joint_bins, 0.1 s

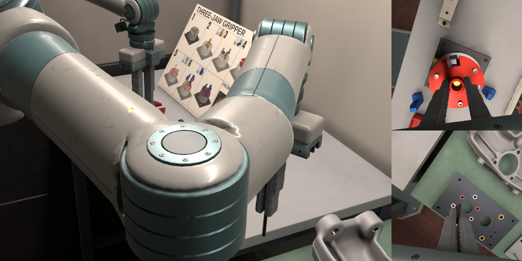R joints 105 96 -103 133 -90 93 -160, 349 -492 238, 0 0 -100, 29 -96 0, 4. L joints 78 37 -93 116 76 -85 7, 518 148 113, 0 0 -100, 95 30 0, 30. Torso joints 836. Base. Camera -148 -961 735, 53 70 -48, 80 -60 1

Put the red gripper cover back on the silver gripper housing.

128 128 128 128 128 128 128 0 126 127 127 127 125 130 128 2 128 128 128 128
